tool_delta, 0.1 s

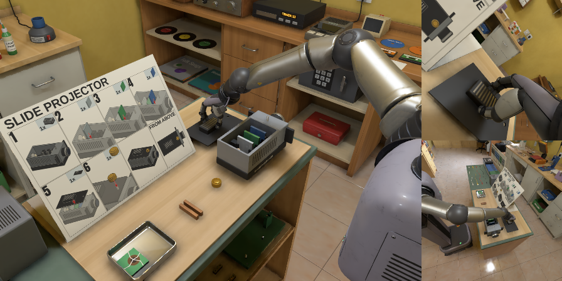R 2 640 909, 0 100 0, -76 0 65, 32, tips 13 18 104, 20 63 105, 5 63 105, -8 34 49. Base. Camera 1483, 0 62 79, 100 0 0

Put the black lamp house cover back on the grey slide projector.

R500500445500500500485t502524492i499487497m500488496r500501498 B500500500
